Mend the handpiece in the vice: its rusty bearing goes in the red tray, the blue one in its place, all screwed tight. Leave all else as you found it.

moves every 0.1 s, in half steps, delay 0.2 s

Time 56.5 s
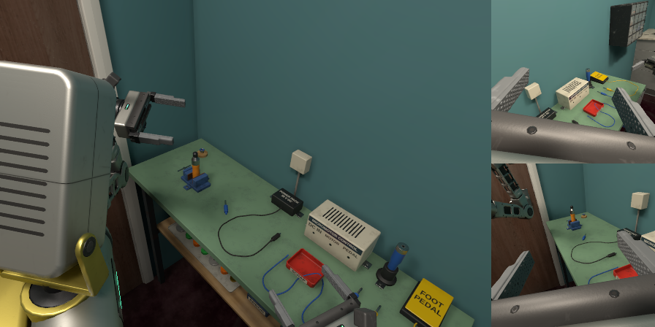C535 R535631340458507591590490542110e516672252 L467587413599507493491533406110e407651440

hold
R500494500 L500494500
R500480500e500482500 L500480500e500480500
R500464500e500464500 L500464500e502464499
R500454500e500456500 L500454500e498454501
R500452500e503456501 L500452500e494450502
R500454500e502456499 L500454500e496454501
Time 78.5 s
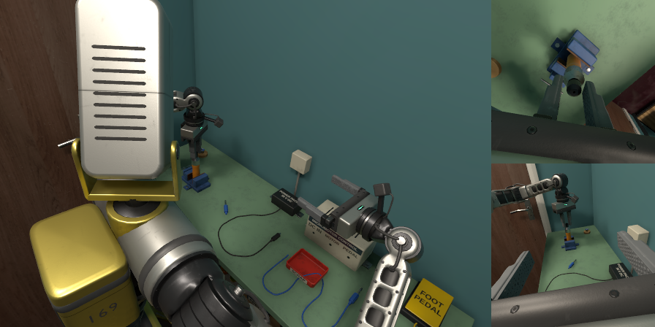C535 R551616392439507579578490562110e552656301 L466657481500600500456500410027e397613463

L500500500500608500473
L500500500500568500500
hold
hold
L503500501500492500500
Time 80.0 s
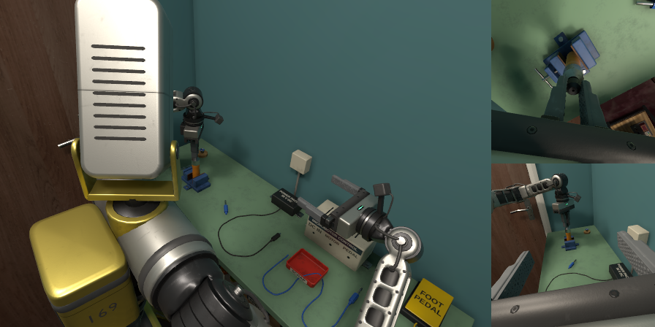C535 R550616392439507579578490562110e552656301 L465657481500600499504499400017e396613463

L503500503500380500500
L503500503502380499500e498494501
L503500503502380499500
L503500503502380499500
L503500503502380499500
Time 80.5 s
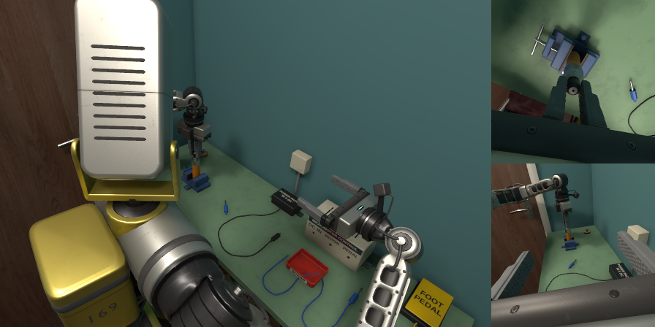C535 R550616392439507579578490562110e552656301 L465657481500600500592500460017e396613463

L503500503500380500500
L503500503500380500500
L501500504502380499500
L501500502500382500500
L501500502500390500500
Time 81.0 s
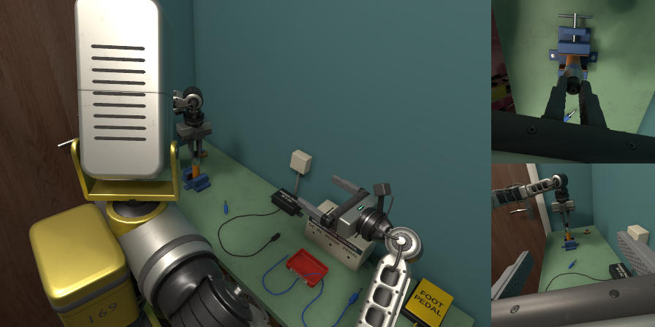C535 R550616392439507579578490562110e552656301 L465657481500600500576500565017e396613463

L501500502500430500500
L501500502500474500500
hold
L501500502500498500500
hold
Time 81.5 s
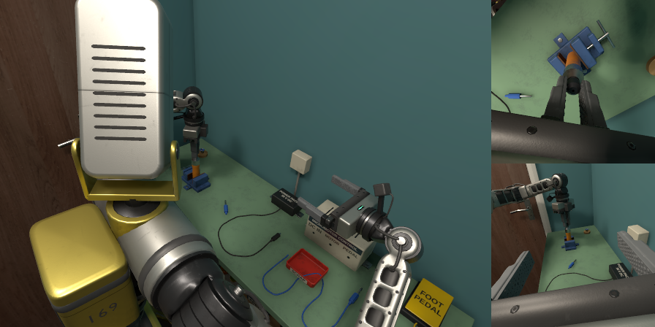C535 R551616392439507579578490562110e552656301 L466657481500600500512500599017e396613463

L501500502500500500510
hold
hold
hold
L500500500500508500500
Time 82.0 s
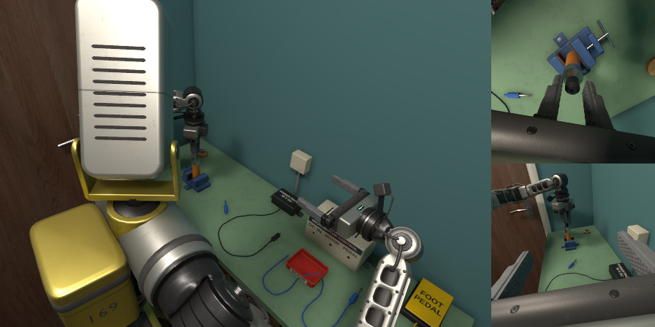C535 R551616392439507579578490562110e552656301 L466657481500600500511500599027e397613463

L500500500500548500500
L500500500500592500500
L500500500502614499500
L500500500502618499500
L500500500500616500500e498494501
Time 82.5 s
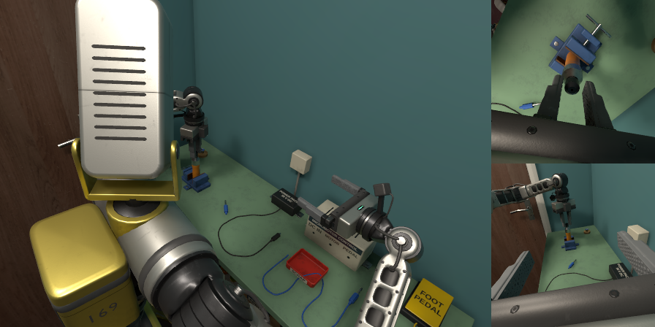C535 R551616392439507579578490562110e552656301 L466657481500600500536500593027e397613463

L500500500500616500500
L500500500500618500500
L500500500500618500500
L500500500500616500500
L500500500502616499500
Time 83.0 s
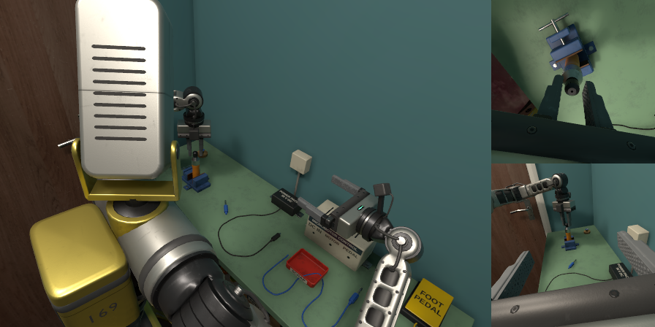C535 R551616392439507579578490562110e552656301 L466657481500600500600500509027e396613463

L500500500500618500500
L500500500500618500500
L500500500500616500500
L500500500500616500500
L500500500500618500500
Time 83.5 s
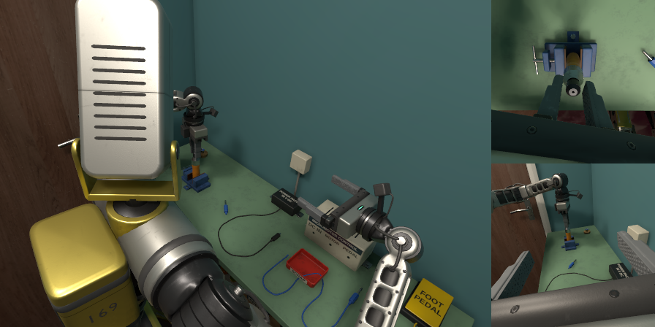C535 R551616392439507579578490562110e552656301 L466657481500600500542500409027e397613463

L500500500500618500500
L500500500500616500500e498492501
L500500500500616500500
L500500500500618500500
L500502500500618500500
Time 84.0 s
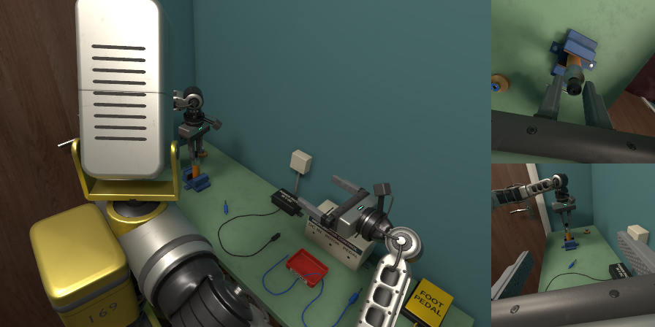C535 R551616392439507579578490562110e552656301 L466657481500600500437500422027e397612463

L500500500500616500500
L500500500500608500473
L500500500500568500500
L500500500500524500500
hold
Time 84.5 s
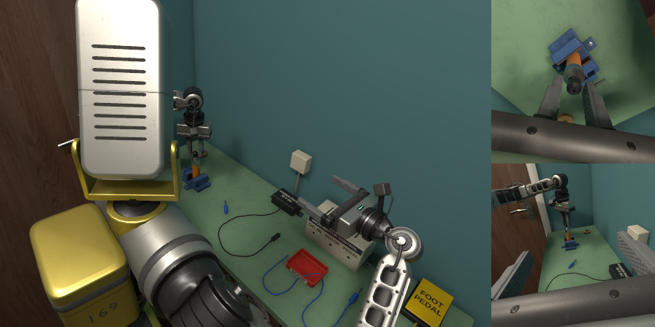C535 R551616392439507579578490562110e552656301 L466657481500600500402500520022e396612463

L502500499500492500500
L502500499500450500500
L502500499500406500500
L502500499500386500500
L502500499500382500500
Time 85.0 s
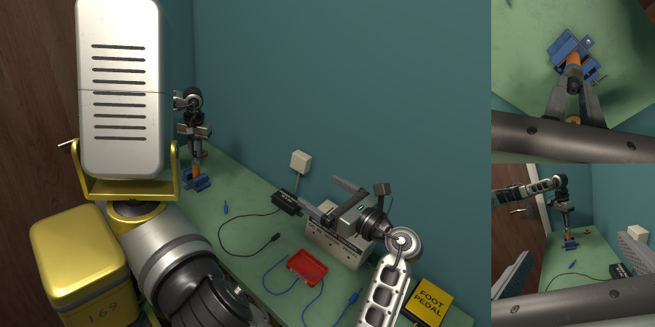C535 R550616392439507579578490562110e552656301 L465657481500600500401500515017e396612463

L502500499499382498500
L504500499499382498500
L504500501500380500500
L504500501500380500500
L504500501500382500500
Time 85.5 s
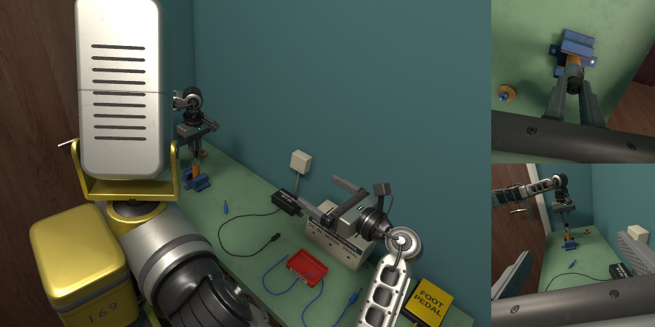C535 R550616392439507579578490562110e552656301 L465657481500600500441500419017e396613463

L504500501500382500500e498496501
L504500501502380499500
L505500503502380499500
L505500503501382497500
L503500503502382499500
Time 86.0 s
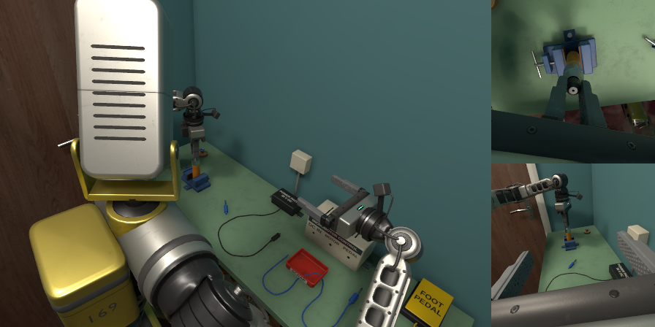C535 R550616392439507579578490562110e552656301 L465657481499600500547500412017e396612463

L503500503500382500500
L503498503502380499500
L503498503502380499500
L503496503502382499500
L501496504500382500500
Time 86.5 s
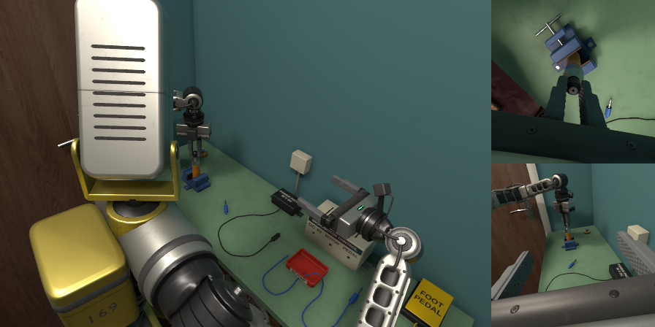C535 R550616392439507579578490561110e552656301 L465657480500600500600500503017e397613463

L501494504500380500500e498494501
L501496502502380499500
L501498502502390499500
L501500502500432500500
L501500502498476501500
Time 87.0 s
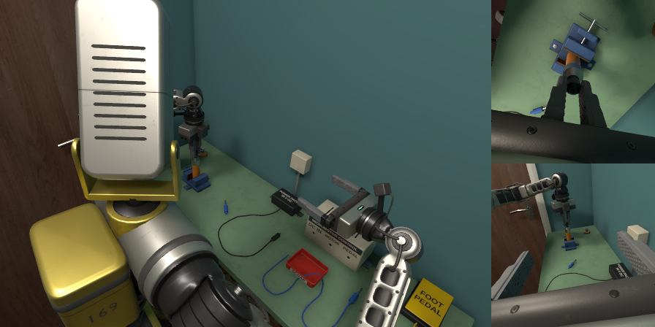C535 R551616392439507579578490561110e552656301 L466656481500600500540500591017e396612463

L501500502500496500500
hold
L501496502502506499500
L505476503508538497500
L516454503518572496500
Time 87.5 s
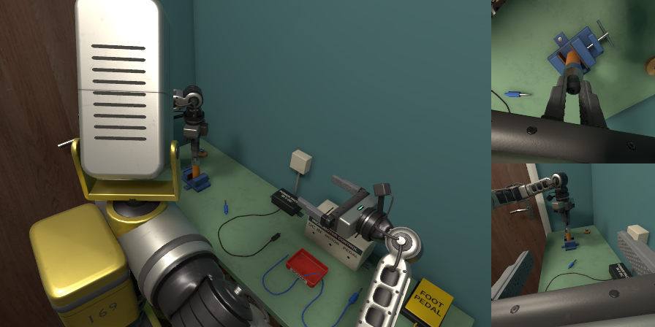C535 R551616392439507579578490562110e552656301 L466656481500600500511500599017e397612463

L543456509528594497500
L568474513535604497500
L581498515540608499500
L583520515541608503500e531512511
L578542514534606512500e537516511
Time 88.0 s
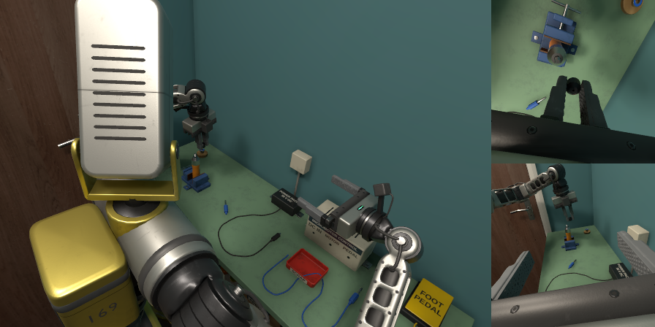C535 R551616392439507579578490561110e552656301 L475648482508598517570482569018e401613465

L570556513524604522500e544522511
L558570510521602527500e539522508
L547578508522604528500
L534582508516604530500
L523582505509604535500
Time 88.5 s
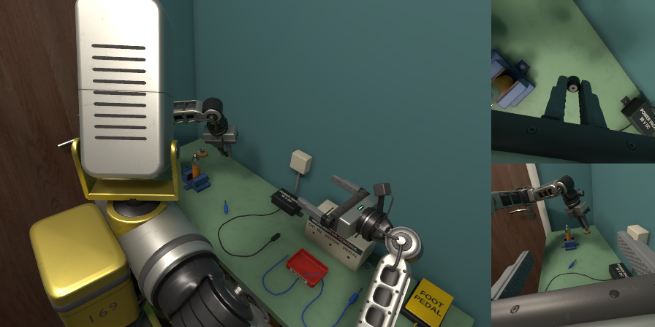C535 R551616392439507579578490561110e552656301 L495660486521594528595487472017e412618468

L514576504500606538500
L509566501490606539500
L504554501482606535500
L502544499480604530500
L500536500487588519500
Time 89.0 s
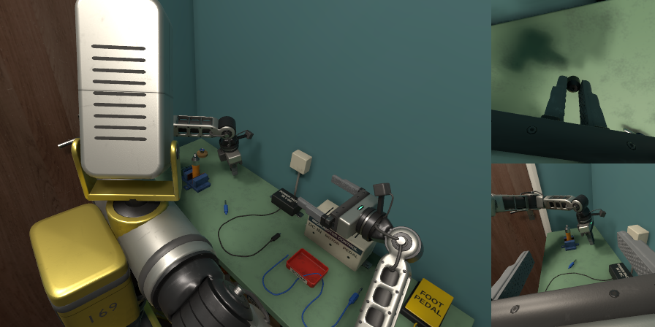C535 R551616392439507579578490561110e552656301 L501681487512598514526511404017e423624468

L500530500494568508500
L498518501499540503500
hold
hold
hold
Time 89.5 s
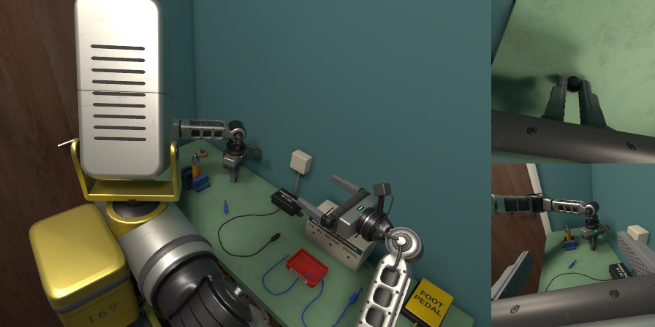C535 R550615392439507579578490561110e552656301 L502689487501600500456500410017e432626468

L498508501501500502517
L498498501501504502519
L498470501506524498500
L497434499512548492505
L491406499522568491500
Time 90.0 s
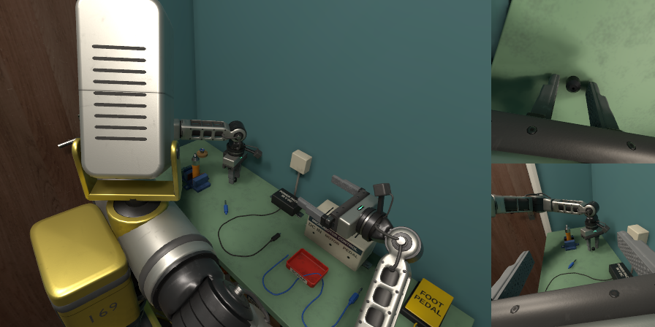C535 R551616392439507579578490562110e552656301 L502688487500600500451500413036e433626468

L483390499530580490505
L471388495535582492500
L455392492537582498504
L434406486525582513500
L417424483511580526500
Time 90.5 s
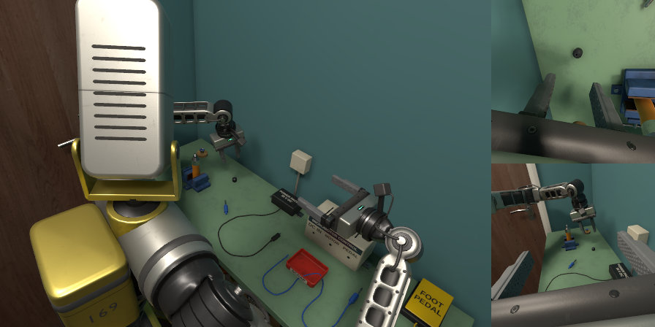C535 R551616392439507579578490562110e552656301 L496661486516596521408523467050e418616469

L401458482494582534500
L395492482482582535500
L413532485477584531500
L439562489477584525500
L468572494482584516500
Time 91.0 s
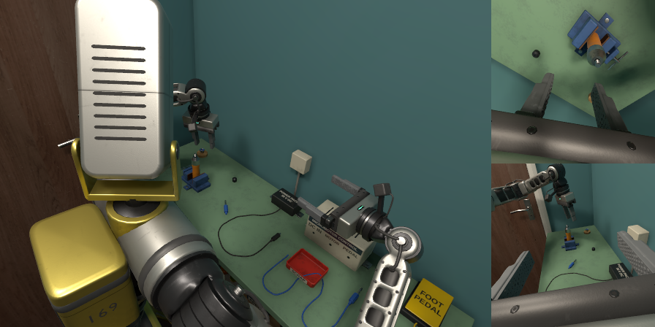C535 R550616392439507579578490562110e552656301 L472648482507599512410501544050e399609465

L489566497492580507500
L498552501499552503500
L500536500500520500500
L502518499500506500500
hold
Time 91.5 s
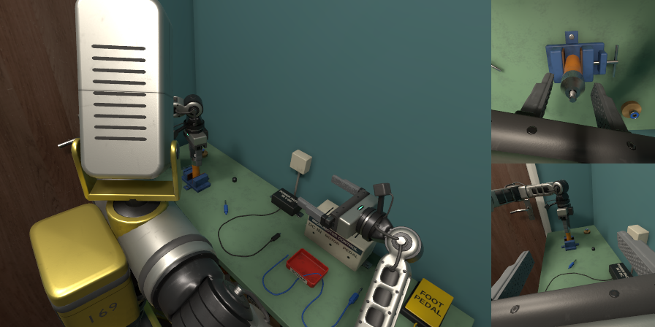C535 R551616392439507579578490562110e552656301 L466665481500600500454500589050e396611463

hold
hold
L500500500500498500460
L500500500500500500460
L500500500500500500470
hold
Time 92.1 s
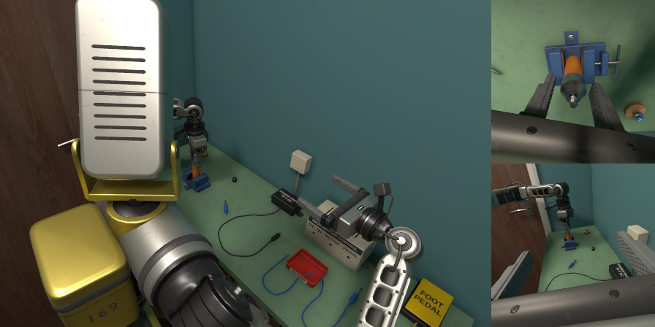C535 R551616392439507579578490562110e552656301 L466666481500600500454500589030e396611463

L500500500500474500500
L500500500500428500500
L500500500500394500500e501496502
L500500500500384500500
L500500500500384500500
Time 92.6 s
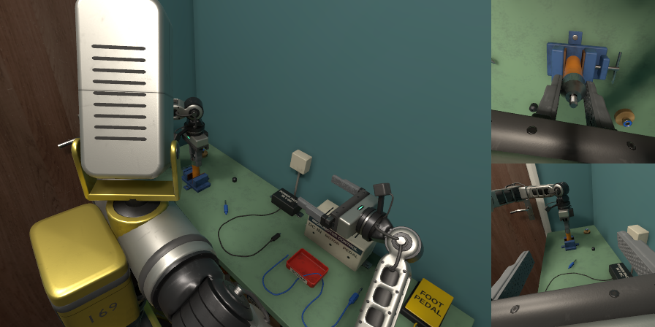C535 R551616392439507579578490562110e552656301 L466666481500600500434500575029e396611463

L502500499500386500500
L502500499499386498500
L502500499499384498500
L504500499500384500500
L504500499499386498500
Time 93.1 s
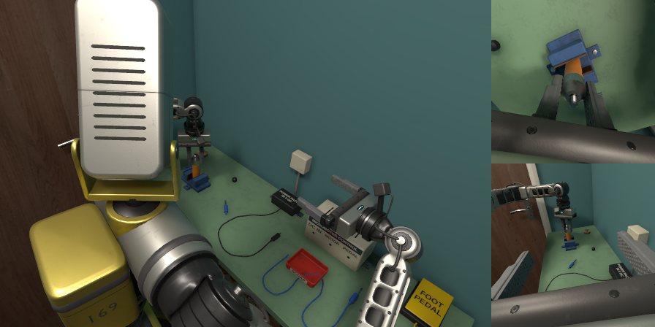C535 R550616392439507579578490562110e552656301 L465666481500600500403500476029e396611463

L504500499499386498500e498496501
L504500501500384500500
L504500501500384500500
L504500501500386500500
L505500503502386499500
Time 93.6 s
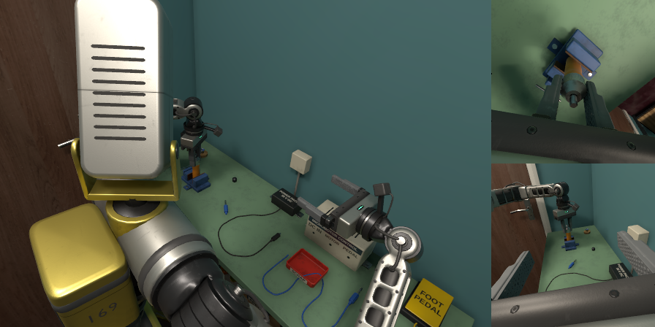C535 R550616392439507579578490562110e552656301 L465666481499600500478500403029e396611463

L505500503502384499500
L505500503502384499500
L505500503502384499500
L504500505500384500500e503496503
L504500505500386500500
